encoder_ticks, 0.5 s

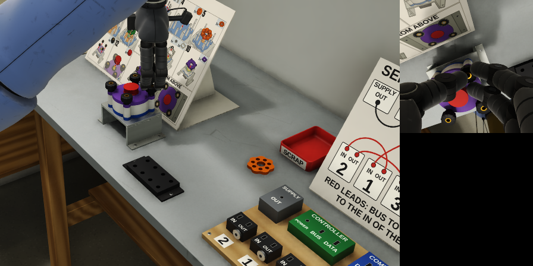R joints 132 22 -125 119 -57 26 -55, 647 -56 136, 0 1 -100, -55 -84 -1, 0, tips 0 -10 174, 15 14 177, -15 12 177. Torso joints 547. Camera -158 -977 832, 60 57 -56, 71 -70 5
3555,2301,628,3396,1400,2348,1425,0,0,-10,174,15,14,177,-15,12,177,547

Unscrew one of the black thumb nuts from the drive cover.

3539,2311,651,3394,1374,2342,1756,20,0,-23,177,15,21,178,-15,21,178,547
